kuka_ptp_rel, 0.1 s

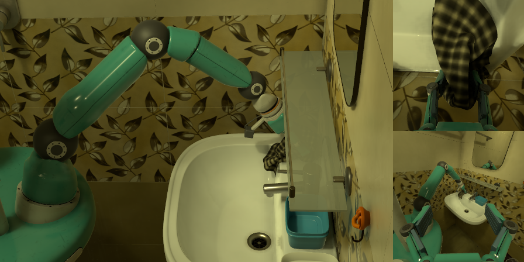R joints 9 -10 119 64 92 62, 308 -98 1288, -4 100 -7, 99 5 12, 96. L joints 61 27 87 8 14 -26, 378 741 919, 41 42 -81, -72 70 0, 45. Torso joints 540. Camera 1249 -324 2030, -61 50 -61, 66 75 -5

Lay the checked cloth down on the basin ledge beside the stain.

L: GRIP(53.1)
